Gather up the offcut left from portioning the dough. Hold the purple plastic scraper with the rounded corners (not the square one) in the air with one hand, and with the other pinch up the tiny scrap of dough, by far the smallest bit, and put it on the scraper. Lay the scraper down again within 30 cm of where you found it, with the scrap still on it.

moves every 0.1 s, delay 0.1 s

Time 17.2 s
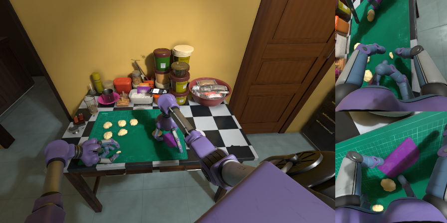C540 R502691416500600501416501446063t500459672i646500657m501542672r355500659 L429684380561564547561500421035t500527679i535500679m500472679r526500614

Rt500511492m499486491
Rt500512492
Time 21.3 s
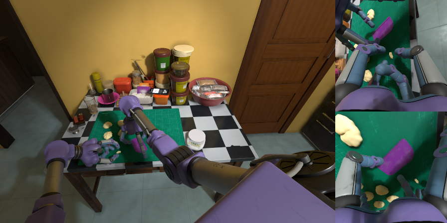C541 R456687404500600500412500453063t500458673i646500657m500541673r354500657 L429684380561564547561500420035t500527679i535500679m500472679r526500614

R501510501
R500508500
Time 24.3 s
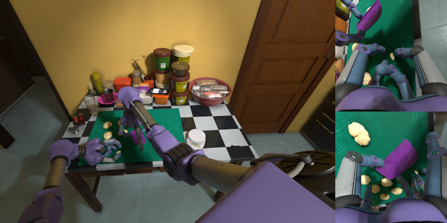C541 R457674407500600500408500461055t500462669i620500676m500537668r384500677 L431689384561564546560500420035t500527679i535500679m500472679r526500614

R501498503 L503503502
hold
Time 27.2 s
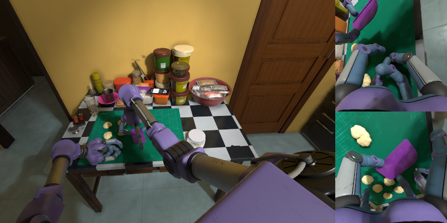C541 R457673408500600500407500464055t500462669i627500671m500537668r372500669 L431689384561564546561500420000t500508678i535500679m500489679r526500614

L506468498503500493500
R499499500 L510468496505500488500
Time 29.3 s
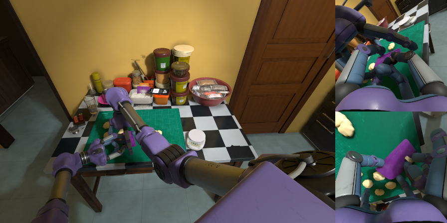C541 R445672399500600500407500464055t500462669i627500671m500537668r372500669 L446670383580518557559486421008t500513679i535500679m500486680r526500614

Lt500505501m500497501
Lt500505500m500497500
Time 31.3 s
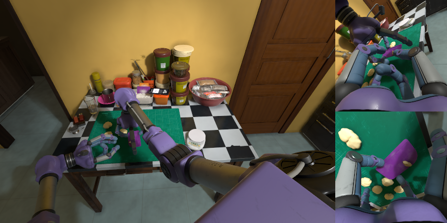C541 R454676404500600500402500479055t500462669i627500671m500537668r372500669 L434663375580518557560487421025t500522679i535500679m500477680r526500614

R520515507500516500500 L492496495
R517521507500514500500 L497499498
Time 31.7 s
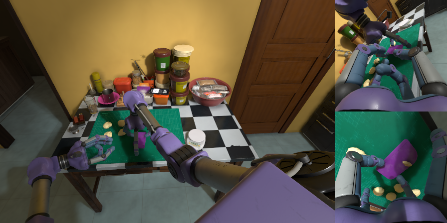C541 R462683407500600500400500501055t500462669i627500671m500537668r372500669 L431661372580518557559486421025t500522679i535500679m500477680r526500614

R503522500
R501516500
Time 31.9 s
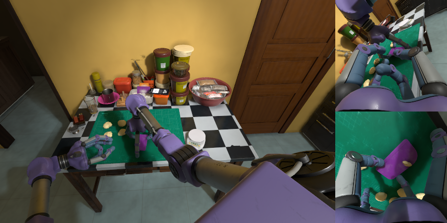C541 R463689408500600499400500505055t500462669i627500671m500537668r372500669 L431661372580518557559486421025t500522679i535500679m500477680r526500614

R500508500
R500502500501500500500
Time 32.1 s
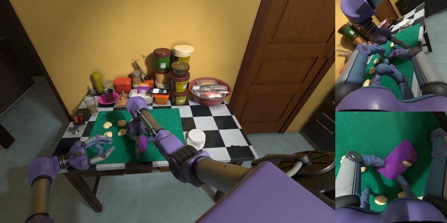C541 R463691408500600499400500505055t500462669i627500671m500537668r372500669 L431661372580518557559486421025t500522679i535500679m500477680r526500614

hold
hold
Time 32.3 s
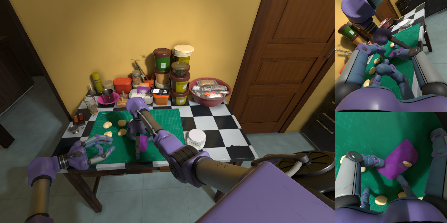C541 R464691408500600500400500505055t500462669i627500671m500537668r372500669 L431661372580518557559486421025t500522679i535500679m500477680r526500614

Rt500508496i502500498m500489494r495500497
Rt500503499i501500499m500496498r498500499
R499499500t500499502i500500501m500501502r501500501
R499496500t500498503i499500501m500503505
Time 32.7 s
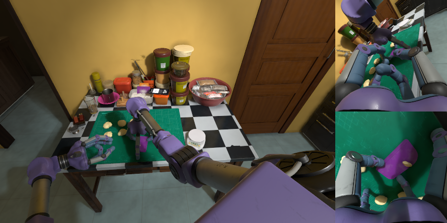C541 R464691408500600500400500505055t500462669i629500670m500537668r370500668 L431661372580518557559486421025t500522679i535500679m500477680r526500614

R500489500t500495506m500505506r502500501
R500481500i502500498r498500499
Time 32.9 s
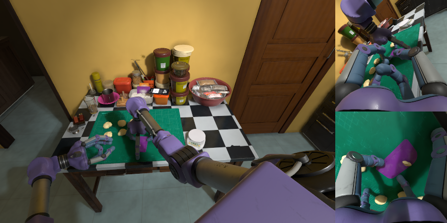C541 R463691408500600500400500505057t500461671i628500670m500538670r371500669 L431661372580518557559486421025t500522679i535500679m500477680r526500614

R500471500i511500493m500502502r491500495
R500466500i514500491r491500495
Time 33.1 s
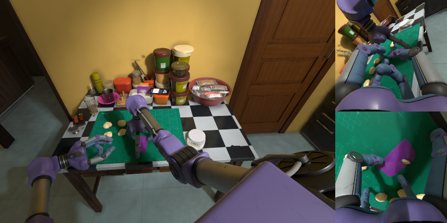C541 R463687407500600500400500505065t500458675i628500670m500542674r372500669 L431661372580518557559486421025t500522679i535500679m500477680r526500614

R500468501t500500499i512500491r491500494
R500475501i508500494r491500494
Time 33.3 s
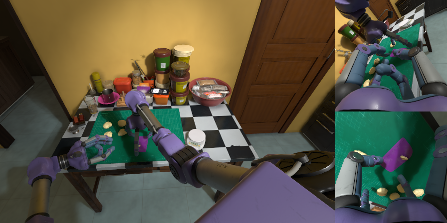C541 R463680407500600501400500505066t500457676i637500665m500542674r365500666 L431661372580518557559486421025t500522679i535500679m500477680r526500614

R500486501i505500496r492500494
Rr495500496
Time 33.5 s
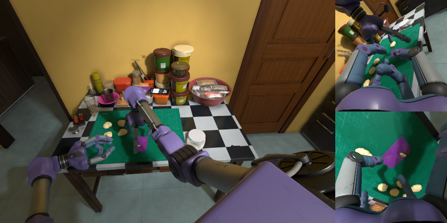C541 R463674408500600501400500505066t500457675i643500660m500543675r359500662 L431661372580518557559486421025t500522679i535500679m500477680r526500614

Rr498500498
hold
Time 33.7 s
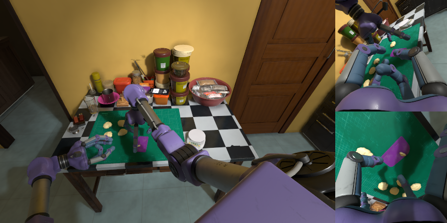C541 R463673408500600500400500505066t500457675i646500658m500543675r355500659 L431661372580518557559486421025t500522679i535500679m500477680r526500614

hold
hold
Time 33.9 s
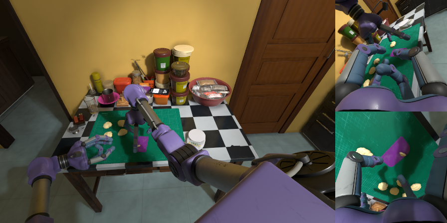C541 R463673408500600500400500505066t500457675i646500658m500543675r355500658 L431661372580518557559486421025t500522679i535500679m500477680r526500614

hold
hold
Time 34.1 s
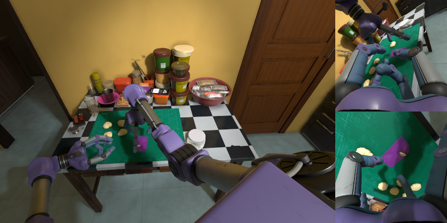C541 R463673408500600500400500505066t500457675i646500658m500543675r354500658 L431661372580518557559486421025t500522679i535500679m500477680r526500614

hold
hold
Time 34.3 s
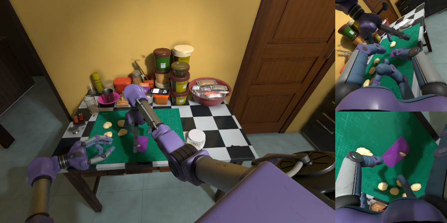C541 R463673408500600500400500505066t500457675i646500658m500543675r354500658 L431661372580518557559486421025t500522679i535500679m500477680r526500614

hold
hold
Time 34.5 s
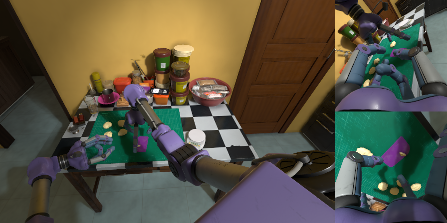C541 R463673408500600500400500505066t500457675i646500658m500543675r354500658 L431661372580518557559486421025t500522679i535500679m500477680r526500614

done
